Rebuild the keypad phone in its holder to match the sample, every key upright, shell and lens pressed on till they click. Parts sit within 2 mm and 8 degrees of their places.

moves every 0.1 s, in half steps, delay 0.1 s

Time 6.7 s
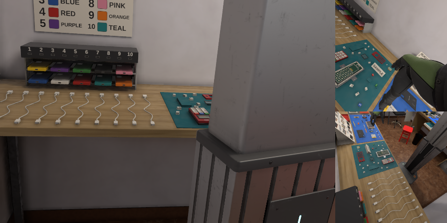C518 R610527522499600499462500593096t515488623i521606624m504606625r487607622e645421462

hold
Rm500498500
Ri498500500m500481499r500489501
Ri496500500m500456485r500458494
Ri495500500m502445462r502436467
Rm502458456r503449447
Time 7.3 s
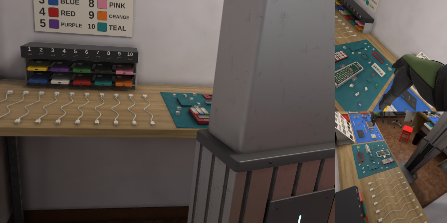C518 R610527522499600499462500593086t515488623i518605624m504573618r487578620e645421462

Ri498500500m502482468r502477457
Rr501496479
Rm500499494r500499493
Rt500501500i500499500m500500496r500500495
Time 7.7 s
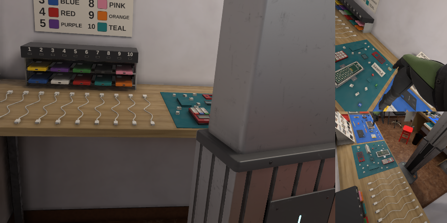C518 R610527522499600499462500593072t515488623i516605624m506544578r490540571e645421462

R503506494503506505500t500509501i500491501r500501496
R504516484506514511500t500513501i500488501
R511532469508518511500t500514499i499485495
R514550458511520508500t500512493i500486489
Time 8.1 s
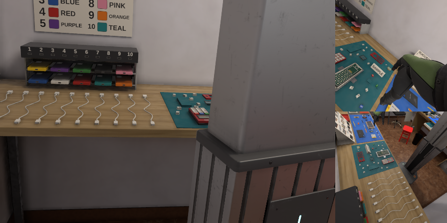C518 R610530520494600502469496595056t515498624i516594625m506544575r490540566e647426457

R518566448510522501500t500513486i501486483
R518574444505520495500t500511485i501489488
R517580442501520490500t501512489i501490494
R515586442497520491500t502512494i501490498
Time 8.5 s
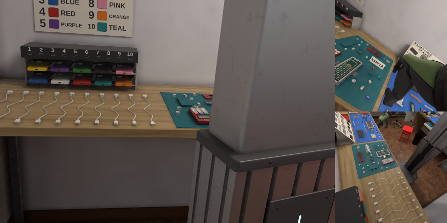C518 R614544509495599509483491598031t516514610i516576608m506544575r490540566e648447435

R515588440493518491500i500494500
R515584440489516490500t500503499i500495500
R512572449489514490500
R508554463491510493500
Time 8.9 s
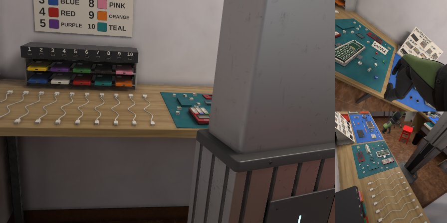C518 R618563496503600503496497600017t517524606i517568608m506544575r490540566e640466419

R506532477t500502500
R503512490498502498500t501503500
R500502498t501503500
R498500500500500500500t500500499i500497499
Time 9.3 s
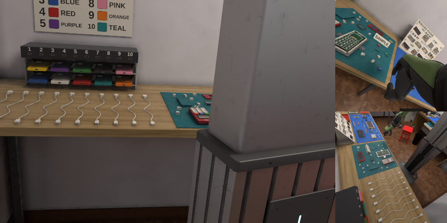C518 R619568492506600500499500600015t517525606i517567608m506544575r490540566e635472415

Rt500503499i501494498m500500498r500500498
Rt500501500i500498499m500500499r500500499
R500498500t500504499i500497498m500500498r500500498 B500500502
Rt500500501i499503501m500500501r500500501 B500500507
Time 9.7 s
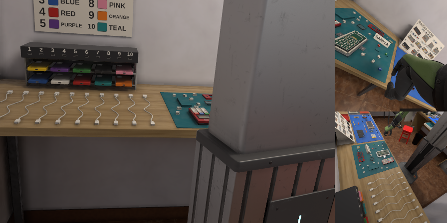C518 R619569491506600500499500600011t517527606i518564607m506544573r490540565e635472415

B500500514
B500500522
Ri500501500 B500500529
R498500502 B500500536
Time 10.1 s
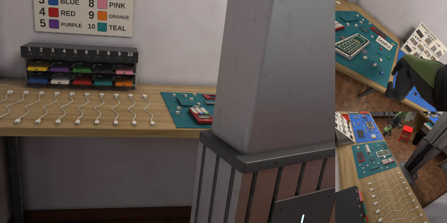C518 R614568495505600500494500600012t517528606i517566608m506544574r490540566e634472418

B500500542
B500500548
B501500554
B501500560
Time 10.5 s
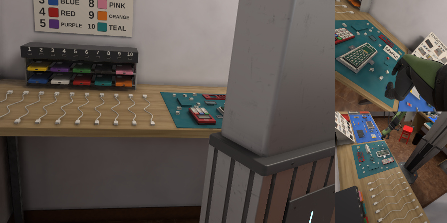C518 R597568506505600501479500598012t517528606i517566608m506544574r490540566e628472434

B500500564
B500500568
B500500573
R498500500 B500500577
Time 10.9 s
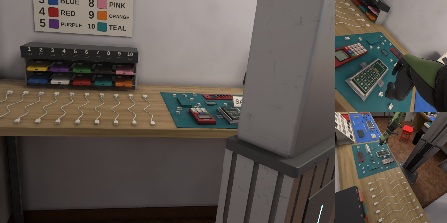C518 R576568515505600502462500593012t517528606i517566608m506544574r490540566e620472447

B500500579
B501500582
B501500583
B500500585
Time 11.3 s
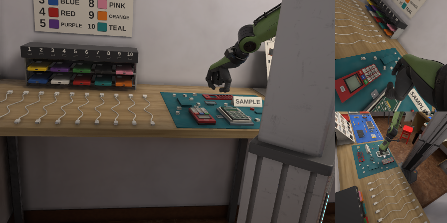C518 R545569521505600503441500581012t517528606i517566608m506544574r490540566e605472465

B500500585
B500500586
B501500584
B501500583
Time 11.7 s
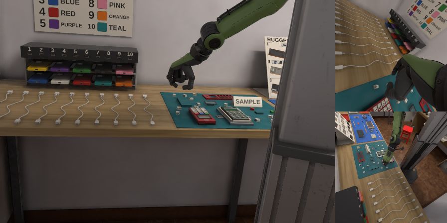C518 R511568518504600504423500563012t517528606i517566608m506544574r490540566e584472480

B500500581
B500500579
B500500576
B500500572
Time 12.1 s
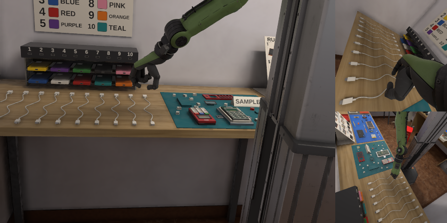C518 R481569509502600505410500543012t517528606i517566608m506544574r490540566e560472489

B500500567
B501500562
B501500558
B500500553
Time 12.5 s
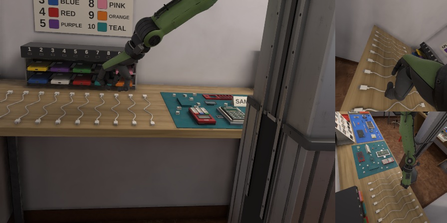C518 R459568496501600505403500524012t517528606i517566608m506544574r490540566e540472492

B500500546
R502498500 B500500539
B500500533
B500500527
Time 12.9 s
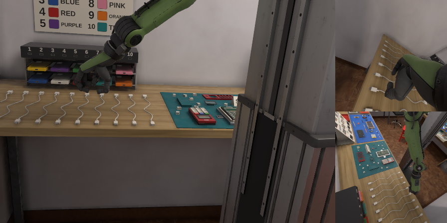C518 R446568484501600506401500511012t517528606i517566608m506544574r490540566e525472491

B500500520
R500500502 B500500512
R502500502
B497500499
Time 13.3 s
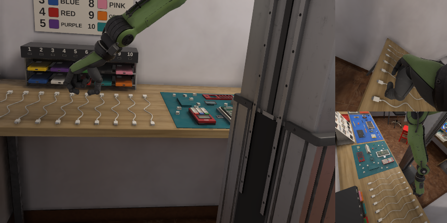C518 R441568480500600506400500506012t517528606i517566608m506544574r490540566e519472490

B489500495
B480500491
B472500487
B464501483
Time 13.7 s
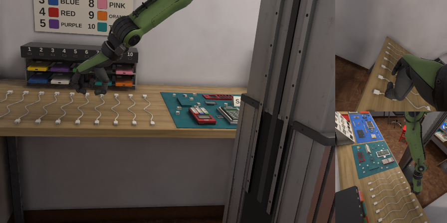C518 R448569483501600506400500508012t517528606i517566608m506544574r490540566e524472492

B456501479
B449501478
B444501477
B439501473
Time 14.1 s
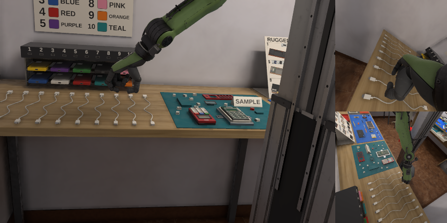C518 R473569494501600505401500514012t517528606i517566608m506544574r490540566e547472498

B435502471
B432502469
B430502470
R502500500 B429502469
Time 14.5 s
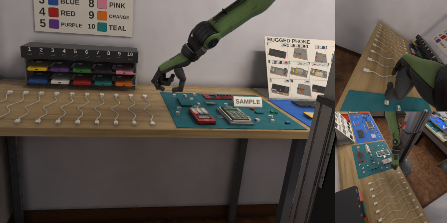C518 R510568507501600505403500522012t517528606i517566608m506544574r490540566e583472504

B429502469
B430502470
B433502471
B436502472
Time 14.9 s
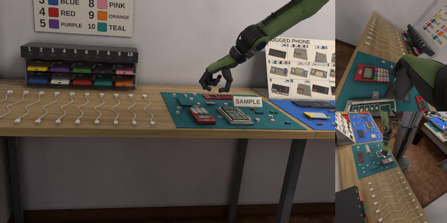C518 R550569518502600505405500531012t517528606i517566608m506544574r490540566e623472508

B440502474
B445501477
B452501480
R496500497 B459501482
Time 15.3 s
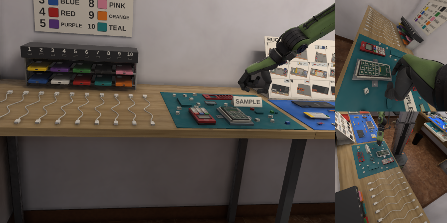C518 R584568523502600505408500538012t517528606i517566608m506544574r490540566e657472508

R494500497 B466501484
B474501489
B482501493
B491500498
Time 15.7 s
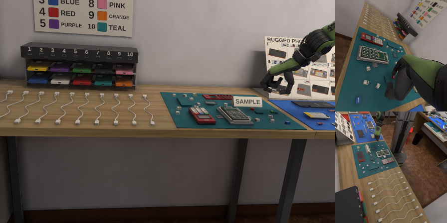C518 R602568525502600505410500543012t517528606i517566608m506544574r490540566e677472506

hold
hold
hold
hold
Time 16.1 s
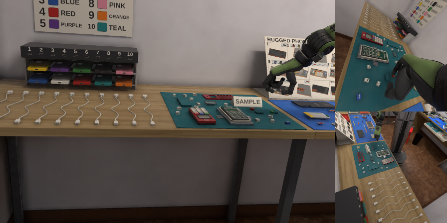C518 R603568525503600505409500543012t517528606i517566608m506544574r490540566e679472506

hold
hold
R500500500
hold
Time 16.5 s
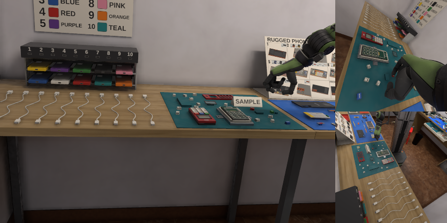C518 R604568525502600505410500543012t517528606i517566608m506544574r490540566e680472506

hold
hold
R500504500
R500518500e500518500
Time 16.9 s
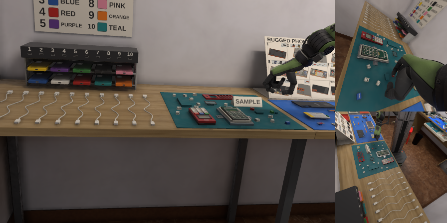C518 R604568525502600505410500543012t517528606i517566608m506544574r490540566e680472506

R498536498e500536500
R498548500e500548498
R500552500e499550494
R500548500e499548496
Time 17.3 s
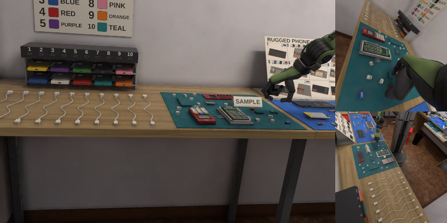C518 R603577525502600505410500543012t517528606i517566608m506544574r490540566e679479505

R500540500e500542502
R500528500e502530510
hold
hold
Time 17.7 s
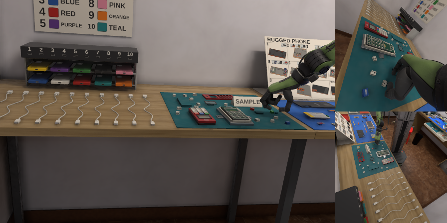C518 R604585525502600505410500543012t517528606i517566608m506544574r490540566e680488506

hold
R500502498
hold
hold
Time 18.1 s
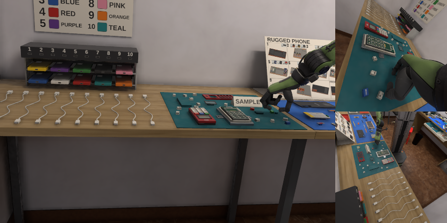C518 R604585525502600505410500543012t517528606i517566608m506544574r490540566e680488506

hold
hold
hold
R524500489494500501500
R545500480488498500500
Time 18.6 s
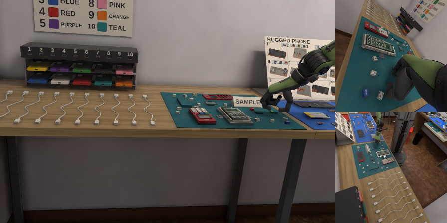C518 R604585525502600505410500543012t517528606i517566608m506544574r490540566e680488506

R545500480488498500500
R533500483490500500500
R518500489
hold
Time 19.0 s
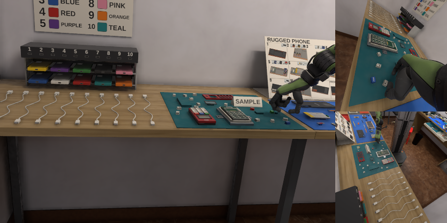C518 R612585521502600497409503542012t517528606i517566608m506544574r490540566e684483507

hold
hold
hold
hold
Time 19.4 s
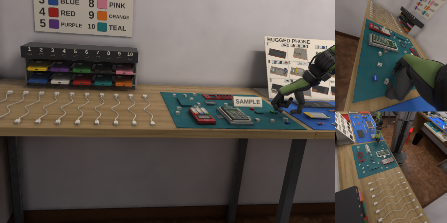C518 R613585520502600496409503542012t517528606i517566608m506544574r490540566e684483507

hold
R498516498502498502500
R497530495
R497528495502500502500
R498518500
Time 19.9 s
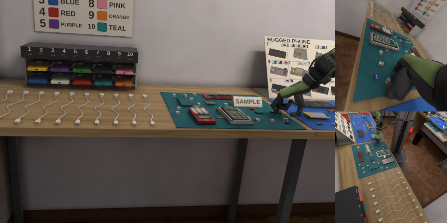C518 R612588520501600497409502541012t517528606i517566608m506544574r490540566e684486504

hold
R500504500
hold
hold
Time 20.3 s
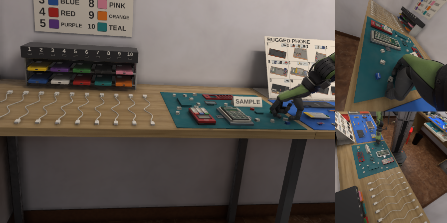C518 R612591520500600498409501542012t517528606i517566608m506544574r490540566e684489502

Rt500504500i500496500
Rt500505500i500495500
hold
Ri501495500
Ri500495500
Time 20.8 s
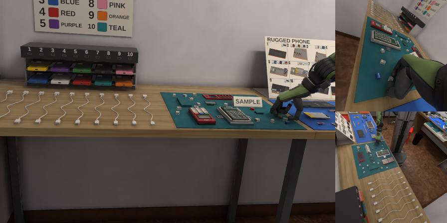C518 R612591520500600498409501542006t517532607i518563608m506544574r490540566e684489502

Rt500501500i500495500
Ri500499500
Rt501501499i501498499r500500499
Rt501502498i501497498m500500497r500500497
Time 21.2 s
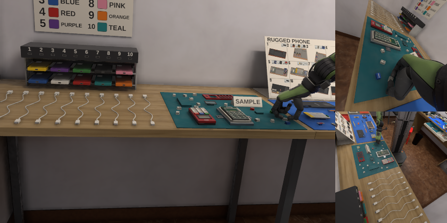C518 R612591520500600498409501542004t517533607i518559608m506544574r490540566e684489502

hold
Rt500504499i500495498m500500497r500500497
R500500500t500503499m500500497r500500497
Rm500500497
